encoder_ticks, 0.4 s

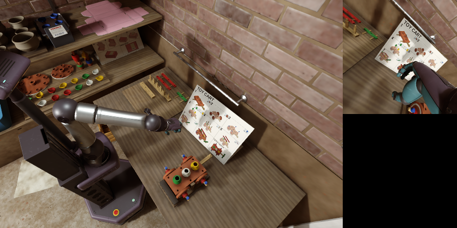R joints 24 3 -10 104 31 43 -52, 475 -184 981, 3 -2 -100, 100 1 3, 42, tips 15 18 125, 24 75 125, 6 76 125, -10 40 66, -21 39 60. Torso joints 524. Base. Camera 169 -610 1865, 34 48 -81, 81 -58 -1
2320,2084,1933,3235,2400,2533,1453,42,15,18,125,24,75,125,6,76,125,-10,40,66,-21,39,60,524,0,0,2048

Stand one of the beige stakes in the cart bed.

2188,2120,2006,3229,2252,2431,1726,43,15,18,125,24,76,125,6,76,125,-10,40,65,-21,39,60,524,0,0,2048
